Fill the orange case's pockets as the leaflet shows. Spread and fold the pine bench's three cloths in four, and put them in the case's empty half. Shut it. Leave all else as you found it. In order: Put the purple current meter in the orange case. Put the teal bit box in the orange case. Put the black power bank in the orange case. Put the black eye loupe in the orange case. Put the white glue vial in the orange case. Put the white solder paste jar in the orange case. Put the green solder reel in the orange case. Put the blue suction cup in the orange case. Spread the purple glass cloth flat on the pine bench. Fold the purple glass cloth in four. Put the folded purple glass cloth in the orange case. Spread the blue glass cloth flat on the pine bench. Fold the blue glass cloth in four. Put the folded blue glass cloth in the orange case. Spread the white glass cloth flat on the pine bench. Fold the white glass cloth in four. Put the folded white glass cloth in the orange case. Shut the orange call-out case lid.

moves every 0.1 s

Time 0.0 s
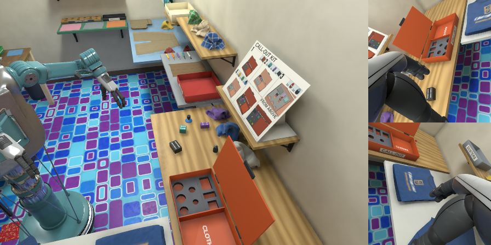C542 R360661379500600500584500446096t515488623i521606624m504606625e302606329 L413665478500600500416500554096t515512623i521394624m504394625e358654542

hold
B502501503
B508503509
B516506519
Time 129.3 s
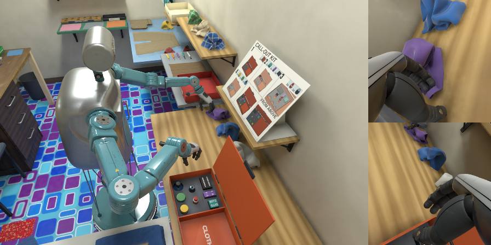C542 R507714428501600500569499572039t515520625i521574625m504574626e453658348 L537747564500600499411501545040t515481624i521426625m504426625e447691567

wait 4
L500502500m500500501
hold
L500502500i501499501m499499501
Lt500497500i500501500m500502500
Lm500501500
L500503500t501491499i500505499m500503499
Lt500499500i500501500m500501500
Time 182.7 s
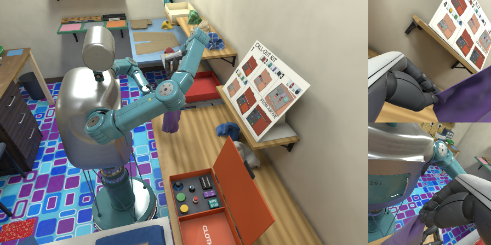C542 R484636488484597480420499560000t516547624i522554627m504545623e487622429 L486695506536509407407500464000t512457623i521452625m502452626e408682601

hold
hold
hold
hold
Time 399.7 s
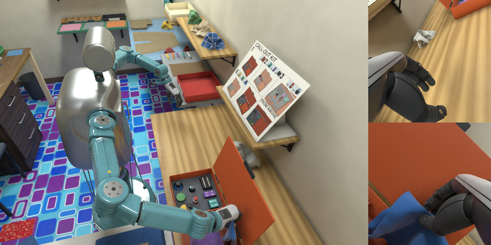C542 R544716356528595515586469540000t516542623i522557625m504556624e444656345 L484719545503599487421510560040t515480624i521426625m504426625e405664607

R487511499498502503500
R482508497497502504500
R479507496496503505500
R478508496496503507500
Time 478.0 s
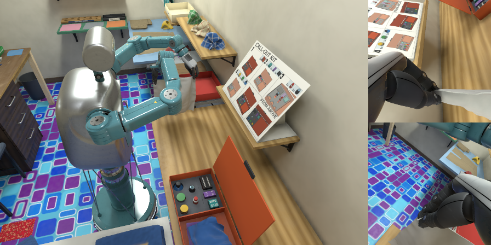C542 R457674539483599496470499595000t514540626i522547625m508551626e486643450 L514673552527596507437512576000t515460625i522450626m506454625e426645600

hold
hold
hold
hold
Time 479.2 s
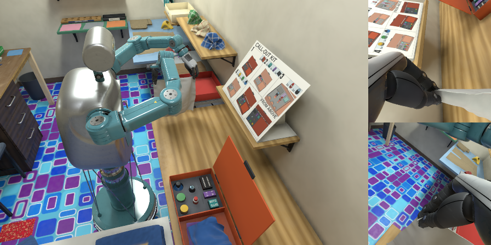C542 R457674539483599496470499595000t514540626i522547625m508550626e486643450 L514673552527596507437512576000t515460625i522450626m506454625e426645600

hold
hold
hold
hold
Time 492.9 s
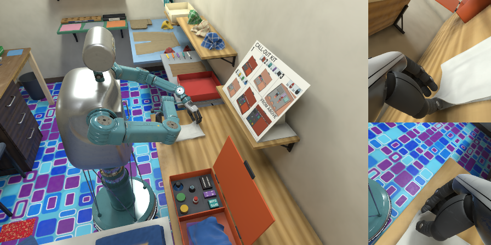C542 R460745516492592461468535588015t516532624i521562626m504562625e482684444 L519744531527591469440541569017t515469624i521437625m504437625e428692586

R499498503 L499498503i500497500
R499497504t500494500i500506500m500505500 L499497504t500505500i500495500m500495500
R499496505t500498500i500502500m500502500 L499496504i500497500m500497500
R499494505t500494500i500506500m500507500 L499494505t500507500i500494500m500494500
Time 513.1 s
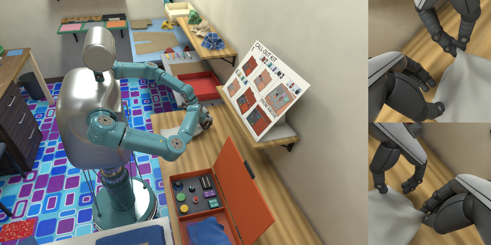C542 R529734506490599510585504552000t512547622i523553625m504552624e487685420 L526743527496598479402500520031t515474624i521429625m504427625e445680580

R500500499503498502500 L500509498
L500506499
R501499500501499501500 L500503500
hold
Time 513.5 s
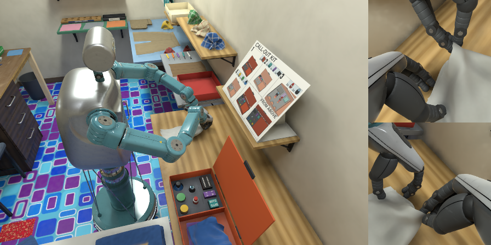C542 R529734506488598512584504554000t512547622i523553625m504552624e487686419 L526746527496598479402501520037t515479624i521427625m504427625e445681579

R500500500
hold
hold
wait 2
L500502498
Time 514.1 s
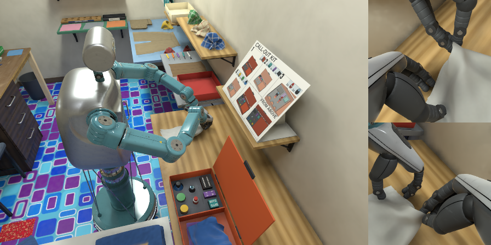C542 R529734506487598513584504554000t512547622i523553625m504552624e487686419 L526746527496598479402501520037t515479624i521427625m504427625e445681579

L501503497
L501504496
L500503498i500501500m500501500
Lt500499500
L499502500t500494499i500505499m500502500
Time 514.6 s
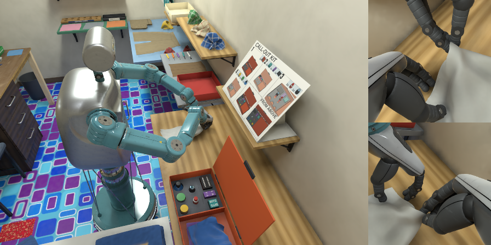C542 R529734506487598513584504554000t512547622i523553625m504552624e487686419 L527747526497598479402501520037t515479624i521428625m504427625e445682578

Lt501487498i500508498m500504499
Lt501484497i500510498m500506499
Lt501489498
L500502500t499507502i500496502m500499501
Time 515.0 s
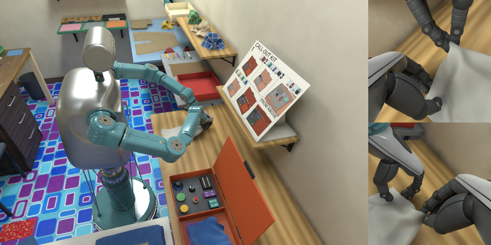C542 R529734506487598513584504554000t512547622i523553625m504552624e487686419 L527747525497598479402501520015t516465622i521438623m504432624e445682578

Lt499509503i500495502
Lt499502501i500499501m500499501
L500502500t500504501i500499500m500500502
Lt500501501i500501500m500499502
Li500499500m500500501
L499503500500500501500t500496499i500503499m500499500
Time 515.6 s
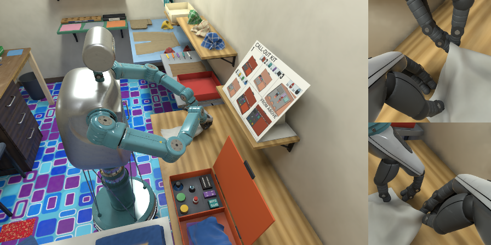C542 R529734506487598513584504554000t512547622i523553625m504552624e487686419 L527747525497598479402501520023t516471624i521434625m504433625e445682578

Lt501489497i500508498m500501499
L499502500t501481494i500512497m500504499
Lt502478492i500514496m500507499
Li499511496
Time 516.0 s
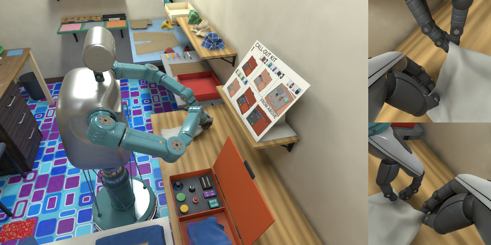C542 R529734506487598513584504554000t512547622i523553625m504552624e487686419 L527747525496598479402500520002t516457620i521443623m504436623e445682578

L500502500t502486494i499511496m500506499
hold
Lt502489495
Lt502490496i500511496
L500502500t502493498i500509497m500500501
Lt502495499i500508498
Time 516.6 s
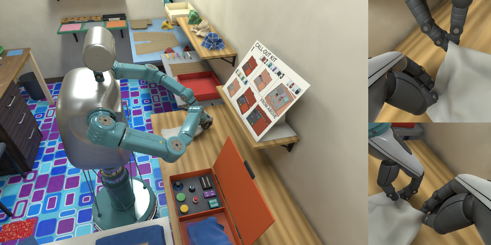C542 R529734506487598513584504554000t512547622i523553625m504552624e487686419 L527748525496598479402500520000t515455620i521442624m504442622e445682578

Lt501497499i499507498m500499501
L499502500t501498499i499507498
Lt501493498i499510497m500501501
Lt502491497i499510496
Lt503484493i499515494m500504499
L499503500t503482492i499516493m500504499
hold
Li499517493
Lt503482492i499518493m501504499
hold
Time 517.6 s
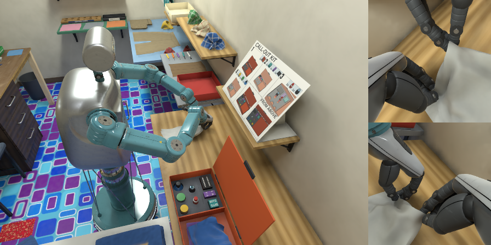C542 R529734506487598513584504554000t512547622i523553625m504552624e487686419 L527748525496598479402501520000t515454621i521443625m504444623e445682578

Lt503482491
Lt503481491i499519492m500505499
hold
hold
hold
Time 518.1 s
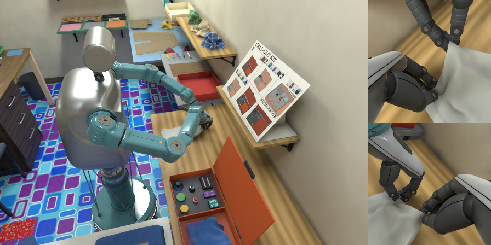C542 R529734506487598513584504554000t512547622i523553625m504552624e487686419 L527748525496598479402501520000t516452621i524444625m504445623e445682578

Lt503482491m500505498
L499502500
L499500500
L499498500
R499499500 L498494501
L498490502
R499498499 L496488502501500501500t502490496i496513495m501502500
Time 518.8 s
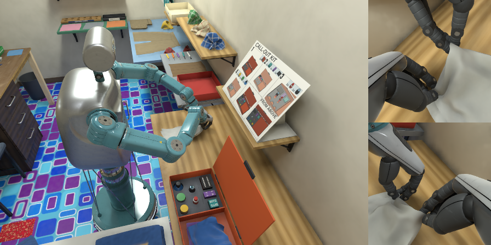C542 R529734506487598513584504554000t512547622i523553625m504552624e487686419 L526746526496598479402500520000t516452621i524444625m504446623e445681579

R499498499500500501500 L495487501501500503500t501496499i496508497m500499501
R498498498500499503500 L495485501501500504500
R496497497500498504500e502495496 L494485501501500504500i498509497
R494496497500498503500e502495494 L492485501501500504500m501502499
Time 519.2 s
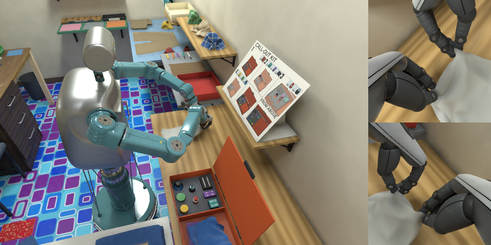C542 R527733506484598513583507555000t512547622i523553625m504552624e487685418 L523740526492598481402495520000t514453621i522444626m504443624e445678581

R492495497500498503500 L491485500500500503500
R490495497 L490486500
R490494497 L489487500
R489494496 L488488499
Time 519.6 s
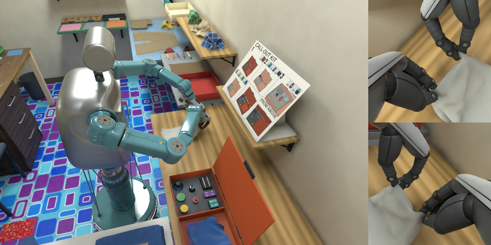C542 R524731504481597512582509557000t512547622i523553625m504552624e488684415 L519734526489598481402493519000t514453622i522444626m504443624e443675584

R489494497 L487489498
R490496498 L488490498
R492497498 L490492499
R495497498 L494494499
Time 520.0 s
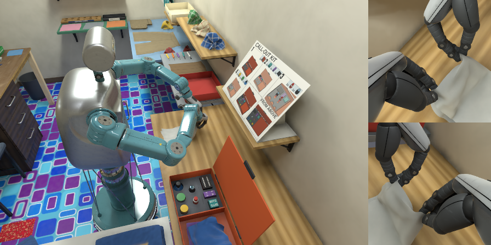C542 R520728503481597512582509557000t512547622i523553625m504552624e488684413 L514730526489598481402493519000t514453622i522444626m505443624e440673587

R497498499 L497496499
L499498500
hold
hold
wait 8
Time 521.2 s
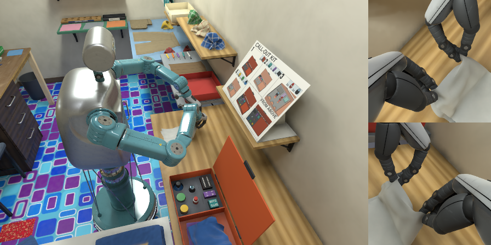C542 R519728503481597512582509557000t512547622i523553625m504552624e488684413 L513729526489598481402493520000t514453622i522444625m505443624e440673588

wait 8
Li499509496
hold
hold
hold
hold
hold
hold
hold
R496499499501500499500 L496499499
R492498497 L492498497500500499500
R486497495502499498500 L486496495500500497500
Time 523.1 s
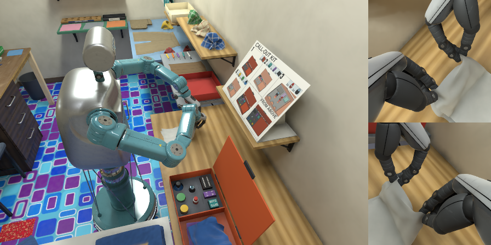C542 R517728502482598513582507557000t512547622i523553625m504552624e487685411 L512728525490598481402493519000t514453622i522444625m505443624e439673588

R481496493502499497500 L481495494499500496500e489498510
R477495492503499497500 L477494493499500496500
R476496491503499497500 L476495492499500496500
R476498491503499497500 L476497492499501496500
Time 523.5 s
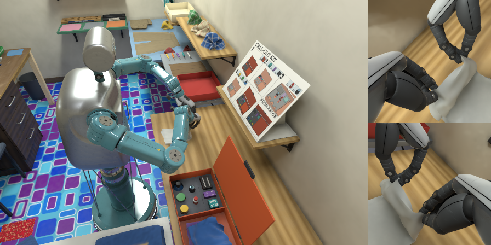C542 R509726499486598517581501558000t512547622i523553625m504552624e485687405 L503726522496598480402500519000t514453622i522444625m505443624e434673593

R476499492502499496500e495504485 L476499492499501497500
R475501492502499497500e494504486 L475500492499501497500
R475502491502499497500e493506487 L475502491499500496500
R476504491502499497500e491509487 L475504492499500496500
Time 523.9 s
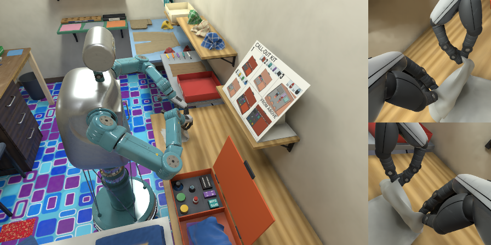C542 R498726496491598520581495559000t512547622i523553625m504552624e483689399 L493726519501598479402505520000t514453622i522444625m505443624e428675595

R476506492503499497500e491510488 L476506492499501497500
R476508492503499497500 L477508493499501497500
R477509492502499497500 L477509492499501496500
R478510493502499496500 L477510493499500496500
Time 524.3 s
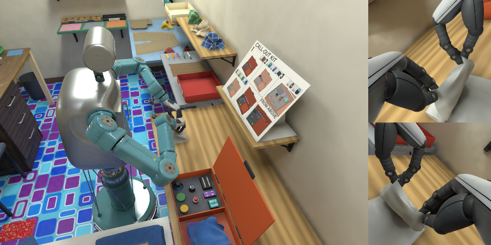C542 R489729493496597524579489560000t512547622i523553625m504552624e478694394 L484729516506597477403511521000t514453622i522445625m505443624e422679597

R478513493503499496500 L478512493499500496500
R479515493503499497500 L479515494499501496500
R480516494503499497500 L480516494499501495500
R482518495503499496500 L482518495499500495500
